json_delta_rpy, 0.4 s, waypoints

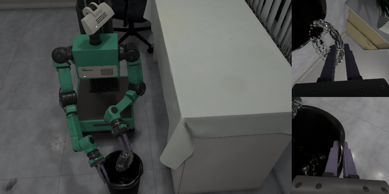R 635 24 242, 70 40 -59, 49 -87 -1, 9. L 554 151 393, 87 33 -35, -2 74 67, 17. Camera 1370 165 1631, -69 6 -72, 8 100 1

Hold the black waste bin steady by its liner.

{"right": {"position": {"x": 0.1, "y": 0.0, "z": 0.1}, "rotation": {"roll": -0.2, "pitch": -0.5, "yaw": 0.1}, "grip": 0.00}, "left": {"position": {"x": -18.9, "y": -23.8, "z": -3.7}, "rotation": {"roll": 15.5, "pitch": -7.5, "yaw": -3.9}, "grip": 0.00}}
